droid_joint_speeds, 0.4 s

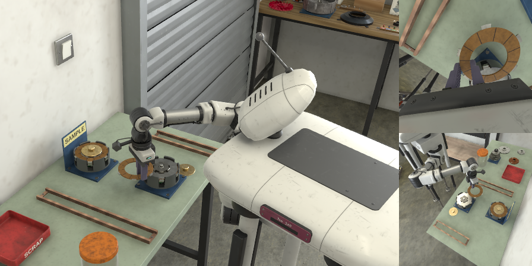R joints 59 107 -76 119 -69 93 -9, 637 29 119, 0 0 -100, 95 -31 0, 23. Torso joints 596. Base. Camera -379 978 1202, 53 -65 -55, -75 -66 6

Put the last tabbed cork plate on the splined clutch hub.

[0.52, -0.07, 0.09, 0.05, -0.01, 0.10, -0.59, 1.00, 0.001, 0.000, 0.000, 0.000]
